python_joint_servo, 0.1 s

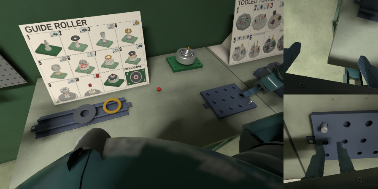R joints 110 117 -113 114 -97 73 -13, 294 -530 61, 27 5 -96, -20 98 -1, 24. L joints 107 91 -99 133 -85 96 -138, 299 353 146, 0 0 -100, 0 -100 0, 110. Torso joints 395. Base. Head -17 52. Camera 101 -22 466, 59 -18 -78, -29 -96 0
right.servo_j([1.926, 2.037, -1.978, 1.984, -1.694, 1.279, -0.232])
right.gripper.move(0.024)
left.servo_j([1.860, 1.584, -1.724, 2.319, -1.479, 1.672, -2.401])
left.gripper.move(0.110)
torso.move(0.395)
base.move(0.000, 0.000, 0.000)
head.move(-0.299, 0.901)

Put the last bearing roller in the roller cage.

right.servo_j([1.931, 2.130, -1.963, 1.991, -1.689, 1.288, -0.318])
left.servo_j([1.860, 1.583, -1.724, 2.318, -1.479, 1.672, -2.401])
